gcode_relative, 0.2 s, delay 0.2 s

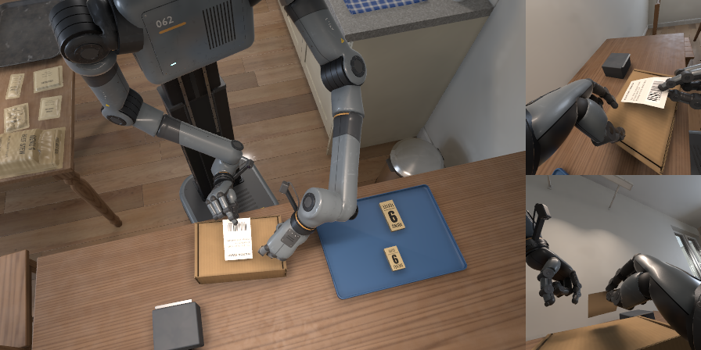R 395 -97 161, 98 -8 -18, 10 -59 80, 0, tips 17 41 123, 24 53 124, 6 44 66, -13 42 58. L 501 -34 161, -34 -6 -94, -45 89 11, 24, tips 17 -19 123, 26 -75 124, 6 -43 75, -13 -40 66. Base. Camera 786 -188 1147, -43 21 -88, 48 87 -3

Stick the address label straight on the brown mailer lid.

T1 G91 G1 X1.7 Y-1.8 Z-12.5 A1.2 B0.2 C0.2 S0.0
T2 G91 G1 X-5.9 Y-11.1 Z0.8 A0.0 B0.0 C0.0 S23.6
